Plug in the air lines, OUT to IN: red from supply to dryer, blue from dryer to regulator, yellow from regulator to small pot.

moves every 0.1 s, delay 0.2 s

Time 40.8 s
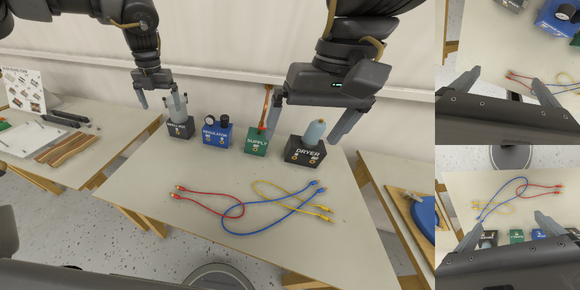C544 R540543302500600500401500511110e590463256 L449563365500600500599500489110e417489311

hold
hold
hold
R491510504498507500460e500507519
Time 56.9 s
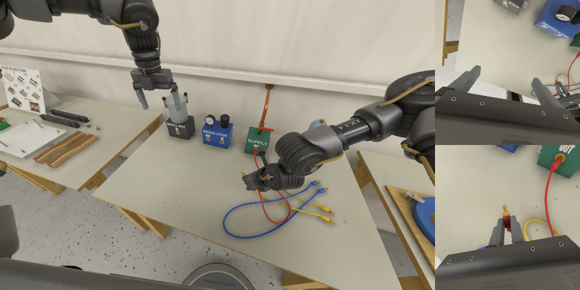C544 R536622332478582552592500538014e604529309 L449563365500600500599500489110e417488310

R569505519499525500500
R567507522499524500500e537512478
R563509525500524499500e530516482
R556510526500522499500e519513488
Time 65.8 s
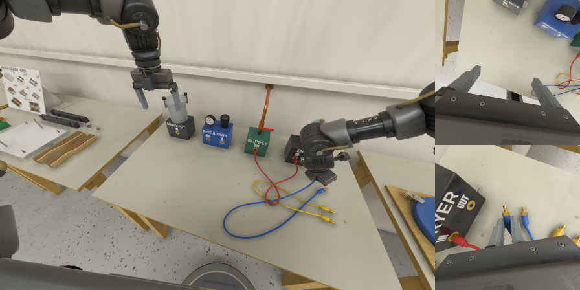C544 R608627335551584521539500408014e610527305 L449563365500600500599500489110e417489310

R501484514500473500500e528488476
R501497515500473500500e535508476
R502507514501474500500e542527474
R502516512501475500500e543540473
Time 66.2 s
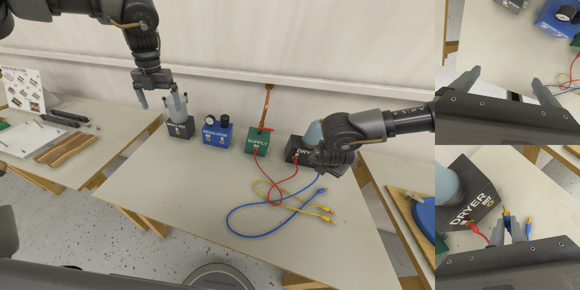C544 R608618340540584537568499427014e619519297 L449563365500600500599500489110e417489311

R502520509501477500500e539542472
R502519506500480500500
R501515504500484500500
R500510503501488500500
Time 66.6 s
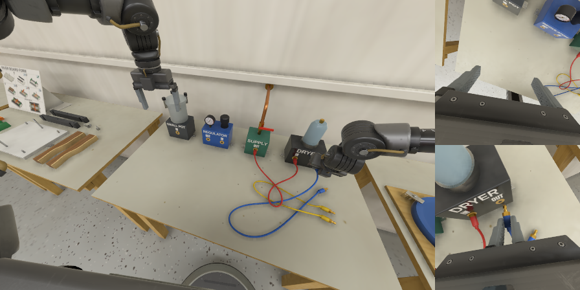C544 R609626345524583549590499457014e637535284 L449564365500600500599500489110e417489310

R500508502501492500500
R500504501500495501500
R500502500
R500501500500499500500
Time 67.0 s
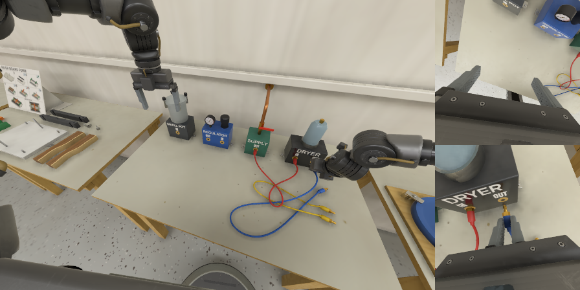C544 R609629346518583553595500468014e642539280 L449564365500600500599500489110e417489310

hold
hold
hold
hold
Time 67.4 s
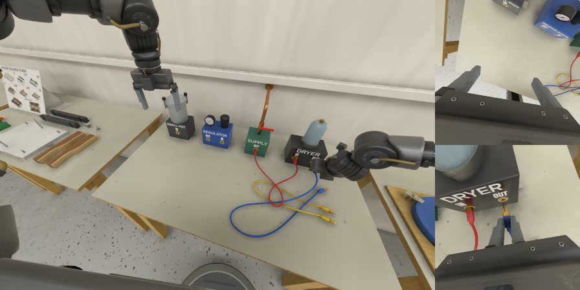C544 R609629346517583553595500469014e642539279 L449564365500600500599500489110e417489310

R501500503
R501501506
R502501508
R502500507
R502500507
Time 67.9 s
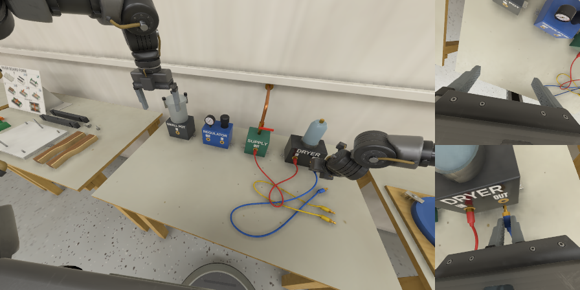C544 R610629347517583553595500469014e642539280 L449563365500600500599500489110e417489311

R502499507
R503499507
R503499509501499500500
R504500511
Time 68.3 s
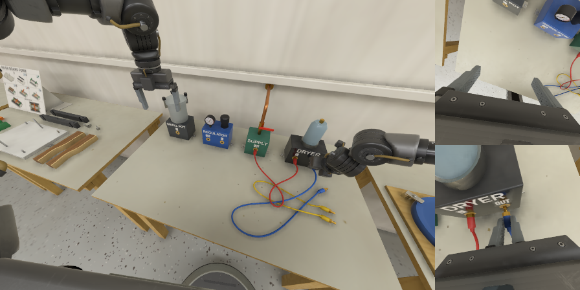C544 R610630350517583553595500469014e641540281 L449564365500600500599500489110e417489311

R504500513502500500500
R504500514
R505500516503501499500
hold
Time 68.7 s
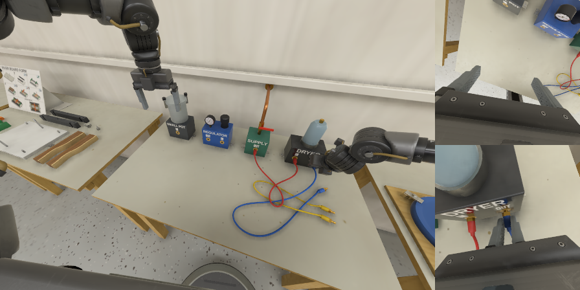C544 R612630353517583553595500470014e641540282 L449563365500600500599500489110e417489311

hold
R502500508502500500500
R501500503
R500500500501500500500
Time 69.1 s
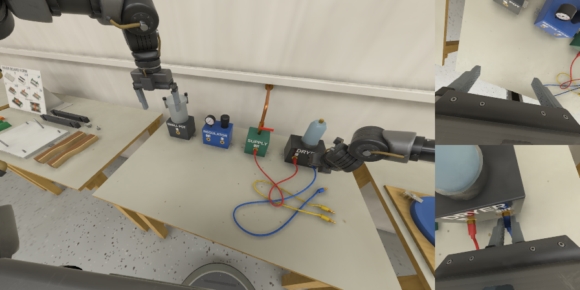C544 R612630354517583553595500470014e641540283 L449563365500600500599500489110e417489312

R498500497
hold
hold
hold
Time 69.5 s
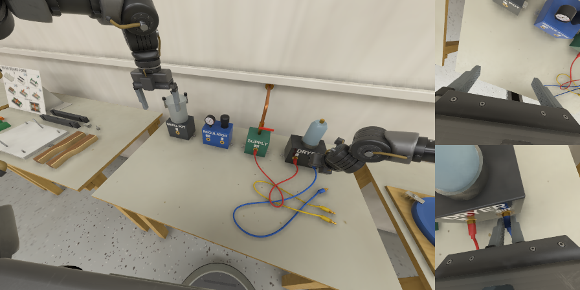C544 R611629353517583553595500469014e641540281 L449564365500600500599500489110e417489310

R499500498499500500516
R499500498
hold
R499500499
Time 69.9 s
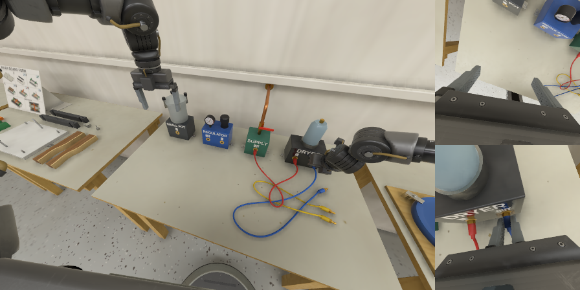C544 R611629353517583553595500469014e641540281 L449564365500600500599500489110e417489310

hold
R500499500
R499493496
R497485490
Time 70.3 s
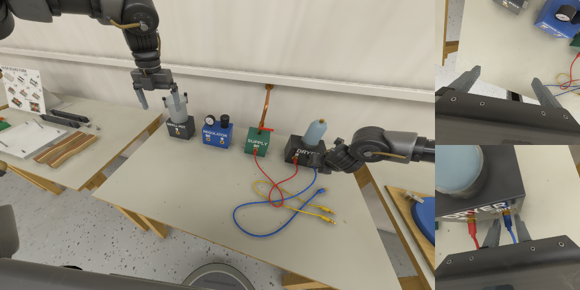C544 R611629353517583553595500469030e641540281 L449563365500600500599500489110e417489311

R495478484500502500500e503483492
R493474479500504500500e501480494
R493476479500508500500e494480503
R493481480500512500500e487479511
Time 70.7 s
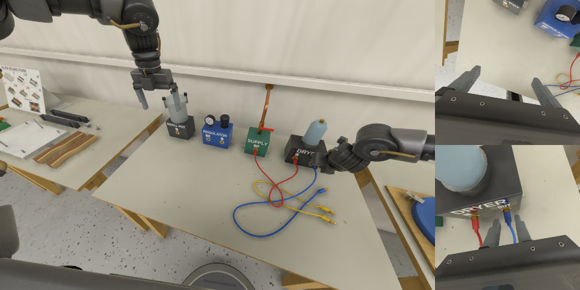C544 R610623348518583553595500468030e642535279 L449563365500600500599500489110e417489310

R493487482500516500500e480479519
R493491481499519500500e474482525
R493495480499522500500e469482529
R493497480500523499500e461476532
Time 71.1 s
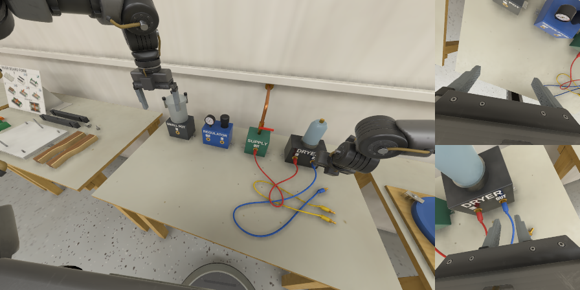C544 R607616340526583549588501452030e635527285 L449563365500600500599500489110e417489310

R492501478500525499500e449472535
R492504476500526499500e448476533
R492508476499527500500e448484529
R492511477499526500500e456493524
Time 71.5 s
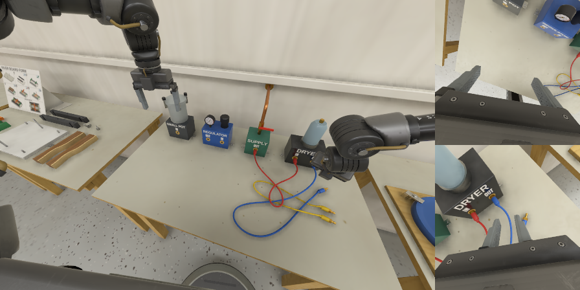C544 R605615333539583540571501430030e623520294 L449563365500600500599500489110e417489311

R493512481499523500500e466501519
R495510485500519500500
R497507490500512500500
R498504494500507500500
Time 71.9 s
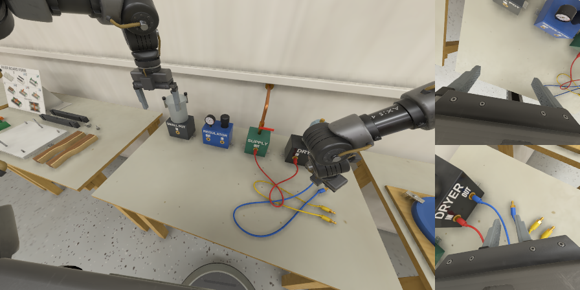C544 R602619324550583524542500409030e606516304 L449563365500600500599500489110e417488310

hold
hold
hold
R506507503
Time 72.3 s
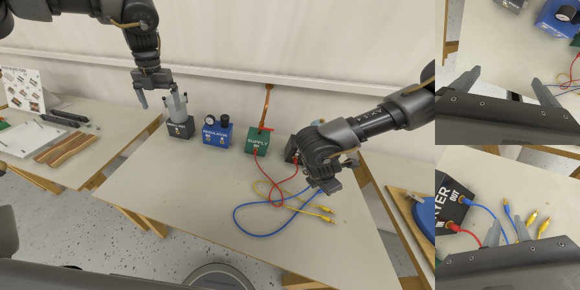C544 R601621321553583517531500405030e602517306 L449563365500600500599500489110e417488310

R513515506
R518524507499499500500
R519528508
R517528507
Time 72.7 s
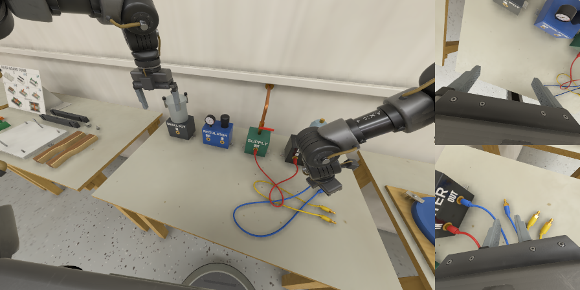C544 R604624323553583517531500405030e606522307 L449563365500600500599500489110e417488310

R513525505
R508519503
R505513502
R503507501
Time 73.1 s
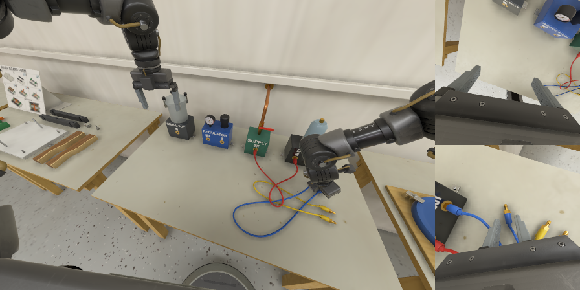C544 R610636325553583517531499405030e610531307 L449563365500600500599500489110e417488310

R501504500
R500502500500499500500
hold
hold
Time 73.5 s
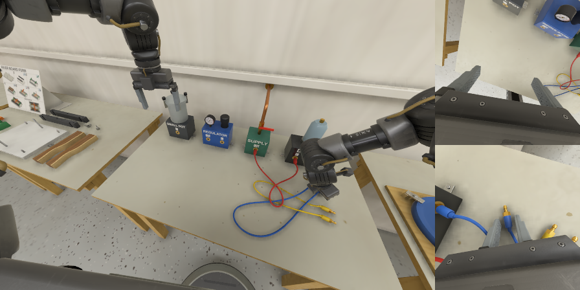C544 R611638326553583517532499405030e611533307 L449563365500600500599500489110e417488310

R500499499500500500470
hold
R500500500
hold
hold
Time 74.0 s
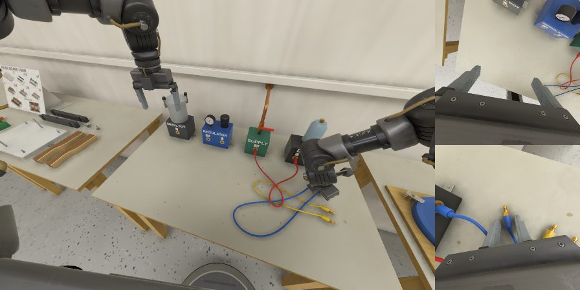C544 R611638326553583517532499405019e611533307 L449563365500600500599500489110e417488310

R500500500
Re500498500
hold
hold
hold
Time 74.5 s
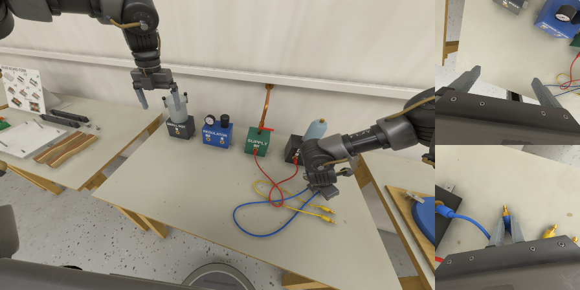C544 R611639326553583517532499405014e611533307 L449563365500600500599500489110e417489310

R504491497500500501500
R509481493500501503500
R518475487499502505500
R526477480498503508500
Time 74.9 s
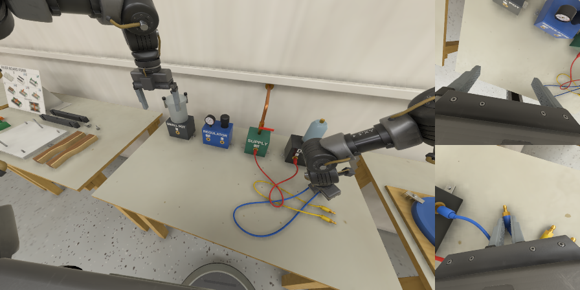C544 R613635324551584517532500405014e614530304 L449564365500600500599500489110e417489310

R534484473497504511500e564492442
R538492467496505514500e571507428
R537499461495506516500e566519421
R532502457496507517500e554520419
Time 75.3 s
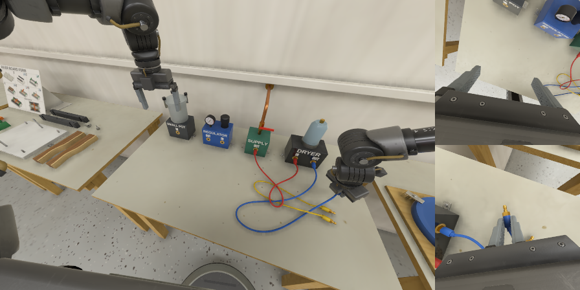C544 R625628315539591511527500404014e637526283 L449564365500600500599500489110e417489310

R521502452496508518500e542524420
R508501448496509519500e532528422
R494499447497510518500
R482497450498509517500
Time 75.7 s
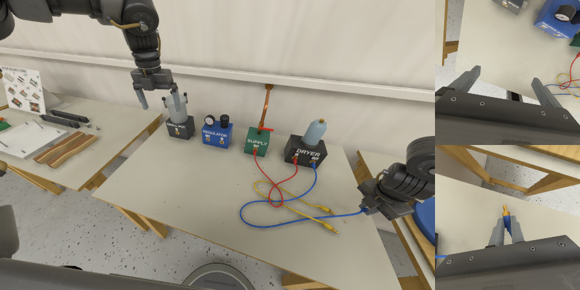C544 R634629298519598504518500402015e652533258 L449563365500600500599500489110e417489310

R469494456498508515500
R458492466498506514500
R450491484498503511500
R446490502499500509500
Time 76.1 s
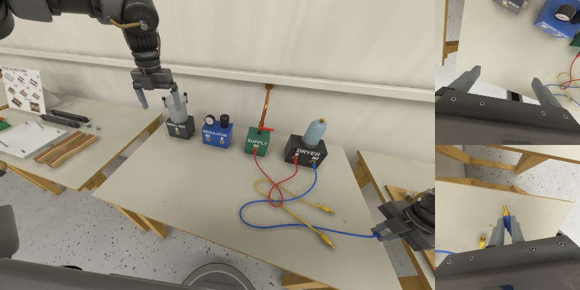C544 R625627280496600501506501400014e659544232 L449563365500600500599500489110e417489311

R447491518499496505500
R449491529499493503500
R449492537499490501500
R450493541500489499500
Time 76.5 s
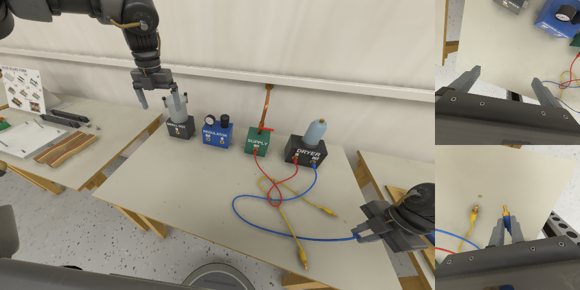C544 R605624281487599499508500400014e658540239 L449563365500600500599500489110e417489311

R450494543501487497500
R450494545502486495500
R448495545503485494500e439480573
R448496543503484493500e435481564
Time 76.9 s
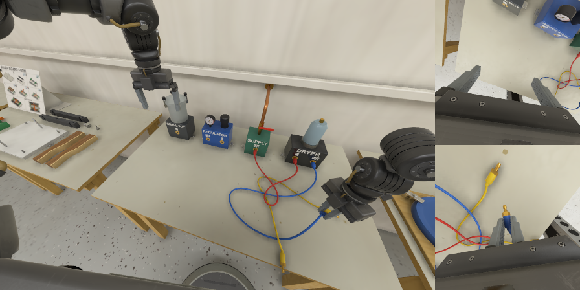C544 R583620300491600497527500404015e640527279 L449563365500600500599500489110e417488310

R447497542504482491500
R446498541505481490500
R446499540507480489500
R445499540509480489500e415487533
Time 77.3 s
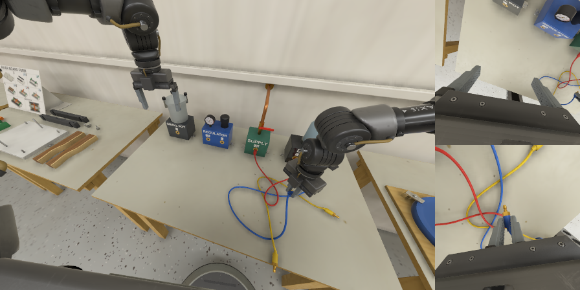C544 R564620315501600500546500411015e619522298 L449563365500600500599500489110e417489310

R445501541510480489500e413489524
R446502542512480489500e417494516
R448503544513481489500
R450503547513482490500
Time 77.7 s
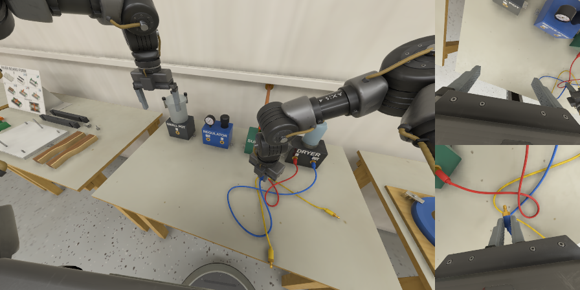C544 R542620331515598514569500428015e586518312 L449563365500600500599500489110e417488310

R452505551513484491500
R454507554514485492500
R457509556513485493500e455531501
R460510556512486495500e467539502
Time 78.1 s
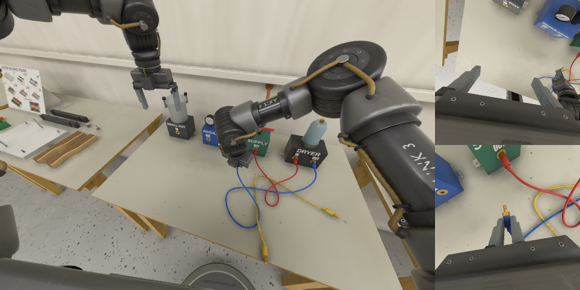C544 R519622353522590537586500449015e550523315 L449563365500600500599500489110e417489310

R469511551509488497500e478539502
R478512545506490498500e487537501
R486510535503493499500e493530500
R492507524502495500500e497525502
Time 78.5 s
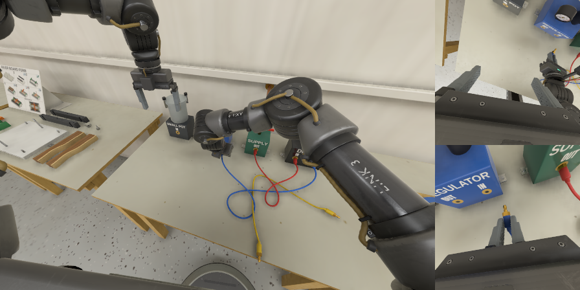C544 R505627373520584551594500465015e539539315 L449563365500600500599500489110e417489310

R497504514e499514501
R501502507
R501500503500500500500
hold
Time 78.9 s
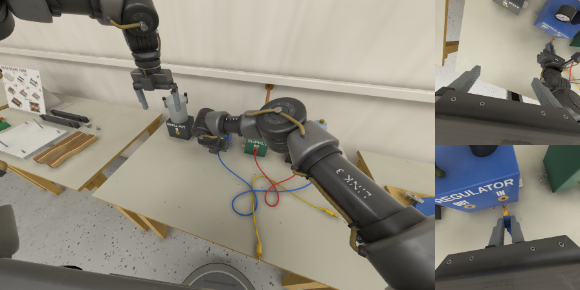C544 R502629380517583553595500469015e537546315 L449564365500600500599500489110e417489310

hold
R501500500
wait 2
R502500502
R503501505500499500500
R503501507
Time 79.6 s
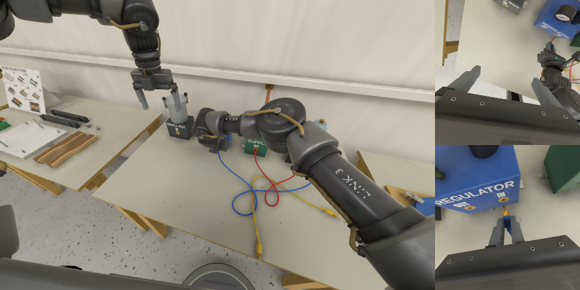C544 R502629380517583553595500469015e537546315 L449564365500600500599500489110e417489311

R503500507
R502499507e502506500
R502499507e503509500
R503500507e501507501
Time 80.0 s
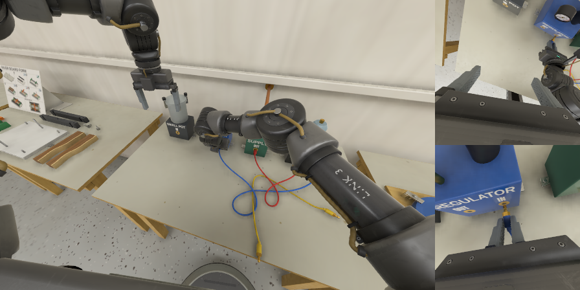C544 R503630383517583553595500470015e537546316 L449564365500600500599500489110e417489310

R504500508501500500500e500502500
R504500512
R505499515502501500500
R505499515503501499500
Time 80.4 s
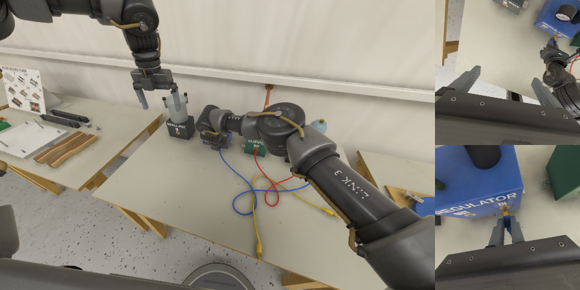C544 R504630385517583553595500470015e538549316 L449563365500600500599500489110e417489311

R506500517504500499500
hold
hold
R503500508502500500500
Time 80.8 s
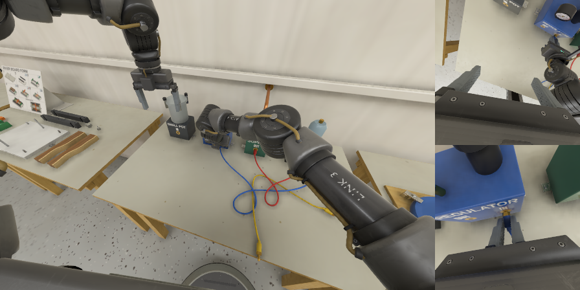C544 R505630389517583553595500469015e536550316 L449563365500600500599500489110e417489312

R501500504501500500500
R500500501
R500500498501500501500
R500500498
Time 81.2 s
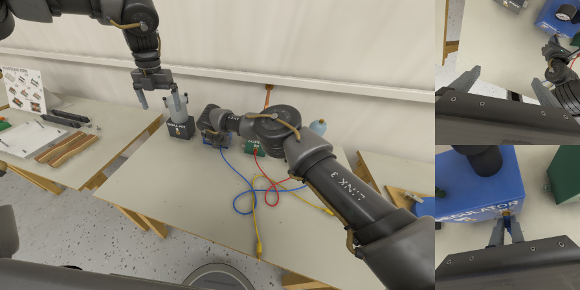C544 R505630388517583553595500470015e536550316 L449563365500600500599500489110e417489311

R500500498500500500500
hold
hold
hold
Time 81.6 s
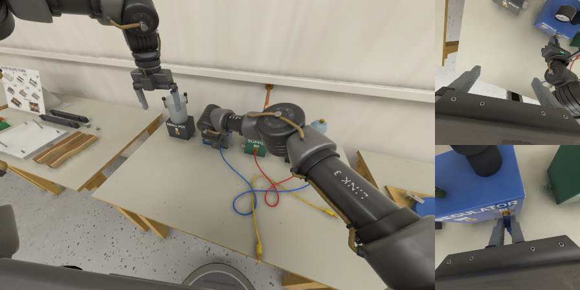C544 R504630387516583554595501470015e538549316 L449564365500600500599500489110e417489310

R501500498499500500516 L500500499500500500460
R501500499 L500499499500500500460
L500499499500500500460
L500500500500500500460
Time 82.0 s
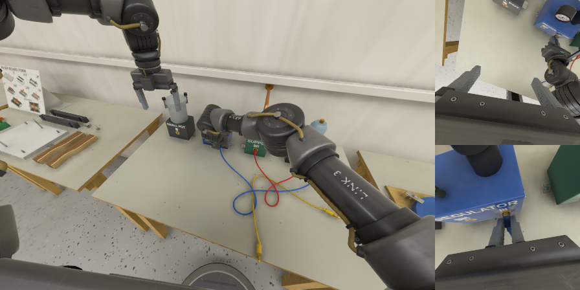C544 R504630387516583553595500470020e538549316 L449564365500600500599500489110e417489310

R500500501 L500500500500500500460
R500499500 L500500500500500500460
R499492495 L501500500500500500469
R498484489 L502500499500501500500
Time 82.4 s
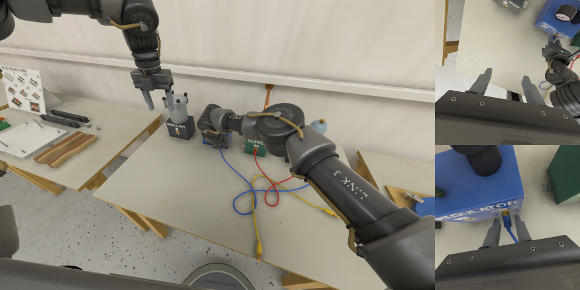C544 R505630387516583553595500470031e537549316 L449564365500600500599500489058e417489311

R500477482 L507504497499508500500
R504474477500498500500 L514508495499516500500
R517475473499495500500 L522513492498525501500
R532479472498492500495e554471505 L528516491497531501500
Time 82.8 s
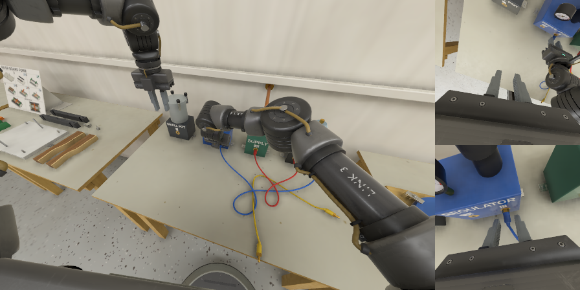C544 R504624383516583553595500470031e540544316 L450564365500600499599500485027e418489311

R546484470498490500500e564466501 L533519489497536502500
R554487468497488500500e571467496 L535521488497538502500
R558488466497487500500e577474491 L535521487497539503500
R558488466497486500500e580481485 L534521488498539503500e529507508
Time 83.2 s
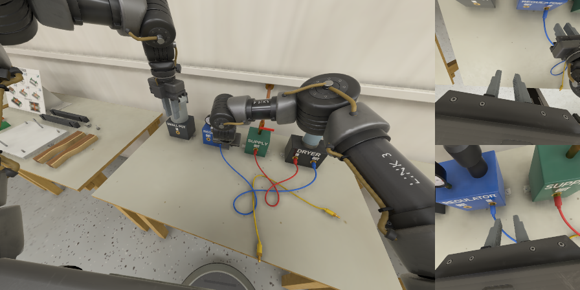C544 R515615372511584554598500480026e560532318 L461570361498600496585500447027e425490313

R559489466496486500500e580486479 L534521488498540503500e530507506
R559489466496486500500e580492472 L534521488498540503500e531507504
R558488466497487500500e580499465 L534521488499539504500e531509504
R558488466497487500500e577501458 L534520487500539503500
